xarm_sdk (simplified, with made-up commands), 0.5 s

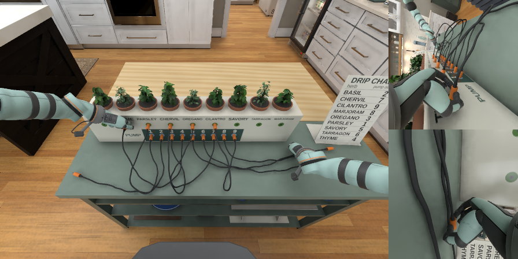R 515 -454 781, 20 -61 -77, 95 30 1, 8, tips 14 25 90, 15 54 91, 6 36 62. L 573 275 890, 48 -7 -88, 14 99 0, 2, tips 17 -29 89, 16 -49 90, 5 -38 52. Base. Head 0 45. Camera 115 1 1410, 65 0 -76, 0 -100 0
right.set_servo_cartesian([515.0, -453.6, 781.5, 179.5, 40.1, 107.3])
right.set_gripper_position(85)
right.move_thumb(13.8, 24.7, 90.2)
right.move_index(14.7, 54.3, 91.4)
right.move_middle(5.6, 36.5, 62.1)
left.set_servo_cartesian([573.3, 275.2, 890.4, -179.8, 28.7, 171.8])
left.set_gripper_position(18)
left.move_thumb(17.3, -29.0, 89.0)
left.move_index(16.2, -48.9, 90.4)
left.move_middle(5.2, -37.7, 52.1)
base.move(0.0, 0.0, 0.0)
head.move(0.0, 44.6)

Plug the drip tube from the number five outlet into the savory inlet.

right.set_servo_cartesian([515.8, -453.5, 779.0, 179.6, 40.1, 107.3])
right.set_gripper_position(18)
right.move_thumb(14.8, 28.7, 90.2)
right.move_index(14.2, 51.5, 91.5)
right.move_middle(5.6, 36.5, 62.0)
left.set_servo_cartesian([577.4, 274.5, 891.5, -179.8, 28.7, 171.8])
left.set_gripper_position(5)
left.move_thumb(13.3, -43.0, 82.0)
left.move_index(18.4, -33.9, 80.6)
left.move_middle(5.2, -37.7, 52.0)
